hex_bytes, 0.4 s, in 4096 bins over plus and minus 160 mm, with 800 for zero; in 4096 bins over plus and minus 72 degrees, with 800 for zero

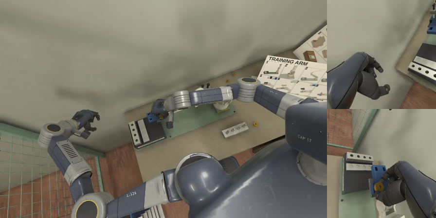R -112 784 303, 0 100 1, -96 0 27, 9, tips 14 30 124, 16 64 125, 7 44 67, -10 40 59, -21 40 53. L -423 702 246, 0 100 0, -17 0 -98, 21, tips 15 -22 124, 15 -72 125, 6 -43 74, -10 -40 66, -22 -39 60. Base. Camera 1065, -12 91 40, 99 13 0

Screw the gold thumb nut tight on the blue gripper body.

7FB8067FF7FC80BC82FFF8008008008008008008018077E180180A7F37F98137E5800800800800800800C69800800800800800800800800800800800800800800800800800800
